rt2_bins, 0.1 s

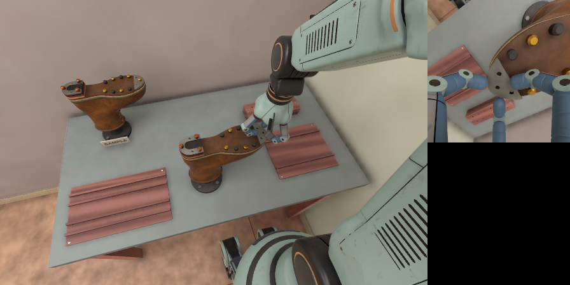R 318 -22 246, 0 5 -100, 87 49 2, 32, tips 0 -25 133, 22 12 132, -19 12 133. Base. Head -14 60. Camera 38 194 747, 49 -12 -86, -24 -97 0

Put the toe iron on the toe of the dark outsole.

0 128 128 127 128 128 128 224 128 127 128 131 130 130 127 128 128 128 128 128 128 128
